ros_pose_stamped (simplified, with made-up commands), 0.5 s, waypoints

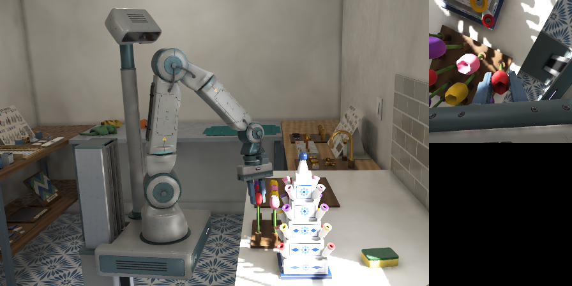R 352 117 1079, 9 -14 -99, -83 -56 0, 26. Base. Camera 477 -1297 1608, -18 96 -23, 98 17 -4
pose: {position: {x: 0.3520, y: 0.1166, z: 1.0791}, orientation: {x: 0.879, y: -0.469, z: 0.074, w: 0.040}}
gripper: {position: 0.0256}
base: {forward: 0.0000, left: 0.0000, turn_left: 0.000}

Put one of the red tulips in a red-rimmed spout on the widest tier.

pose: {position: {x: 0.3493, y: 0.0810, z: 1.1337}, orientation: {x: 0.883, y: -0.462, z: 0.070, w: 0.037}}
gripper: {position: 0.0220}
